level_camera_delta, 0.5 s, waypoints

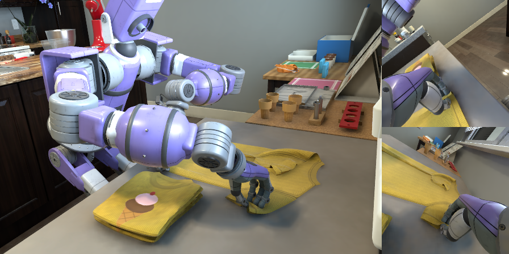R 108 429 604, 5 100 4, 79 -6 61, 5, tips 17 42 120, 21 60 123, 4 64 123, -12 64 121. L -106 428 815, 2 100 3, 50 -3 87, 10, tips 16 -39 121, 21 -62 124, 4 -65 124, -12 -64 122. Base. Camera 442, -2 36 93, 100 5 0

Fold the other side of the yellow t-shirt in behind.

R504501503500500500495t500505499i500495499m500497500r500496500 L503500505500500500491t500493498i500506499m500505499r500504500 B500500500
